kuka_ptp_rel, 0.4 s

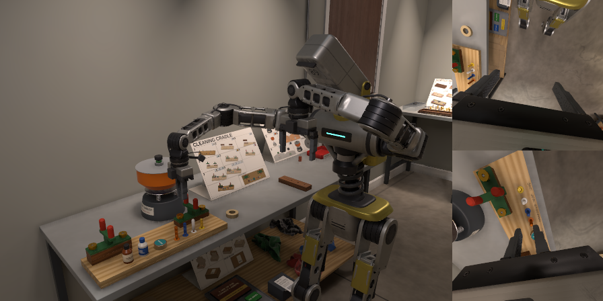R joints 100 54 -108 74 99 -82 24, 514 -378 203, -1 0 -100, 10 100 0, 24. L joints 116 8 -79 106 -61 96 -78, 276 -37 391, 0 0 -100, 0 100 0, 110. Torso joints 472. Base. Camera 1184 665 773, -62 -72 -31, -75 66 -3

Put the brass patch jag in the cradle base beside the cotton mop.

END
